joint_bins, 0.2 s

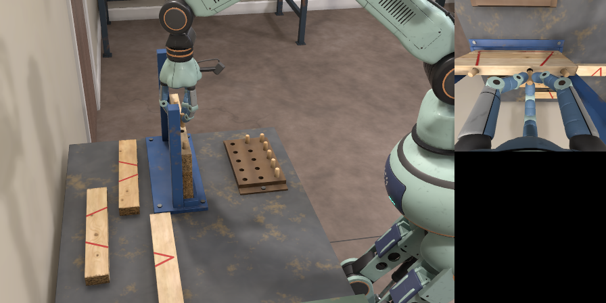R joints 7 35 78 1 59 -77, 570 -68 202, 0 0 -100, 34 94 0, 7, tips 0 -12 146, 10 6 146, -9 5 146. Torso joints 270. Base. Camera 488 1095 876, -2 -83 -56, -100 2 1

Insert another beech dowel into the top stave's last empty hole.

128 129 127 128 128 128 0 128 127 128 129 129 128 127 128 128 128 128 128 128
